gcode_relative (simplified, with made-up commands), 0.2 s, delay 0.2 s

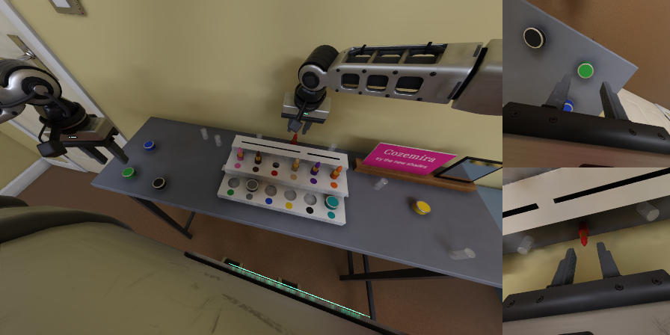R 530 8 86, 27 2 -96, -8 100 0, 35. L 258 464 85, 0 0 -100, -32 95 0, 48. Base. Head 18 55. Camera 109 22 443, 54 18 -82, 31 -95 0

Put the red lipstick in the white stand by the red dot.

T1 G91 G1 X-0.2 Y-1.2 Z-16.6
